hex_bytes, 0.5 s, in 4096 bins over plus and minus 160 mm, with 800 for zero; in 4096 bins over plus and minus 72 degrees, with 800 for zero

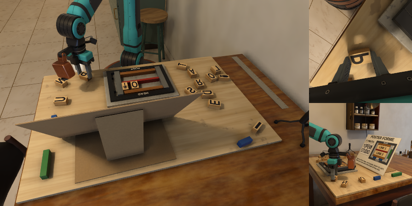R -307 553 725, 0 100 0, 92 0 -40, 47. Camera 593, 2 71 70, 100 -3 0

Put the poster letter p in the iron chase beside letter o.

80B83D63A8008007B9B63
